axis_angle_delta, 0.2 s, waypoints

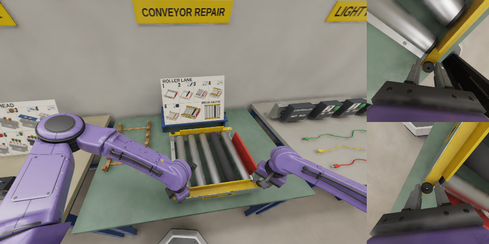R 365 -343 93, 0 0 -100, 62 79 0, 34. L 300 31 92, 0 0 -100, -79 -61 0, 34. Base. Camera 133 3 688, 72 3 -69, 4 -100 0

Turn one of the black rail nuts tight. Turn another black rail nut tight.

right position: 0.0 0.0 0.0; rotation: 0.00 0.00 1.00 31.9
left position: 0.0 0.0 0.0; rotation: 0.00 0.00 1.00 32.5
base: 0.0 0.0 0.0
